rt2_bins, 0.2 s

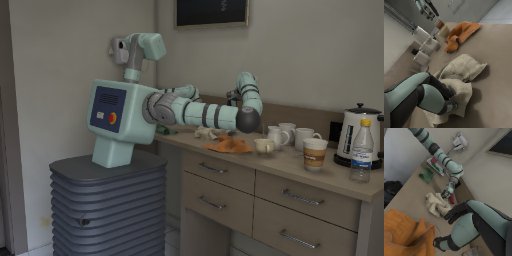R 475 -231 993, 8 15 -98, 46 87 17, 41, tips 13 13 105, 18 66 105, 3 66 105. L 588 50 880, 6 0 -100, -18 98 -1, 0, tips 13 -30 105, 19 -40 105, 4 -40 106. Base. Camera -782 -1291 1259, 68 71 -20, 73 -69 2

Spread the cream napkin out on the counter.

0 128 128 128 128 128 128 126 128 128 128 128 128 128 128 128 128 123 131 139 128 128 128 255 128 128 128 128 129 128 128 128 128 128 128 128
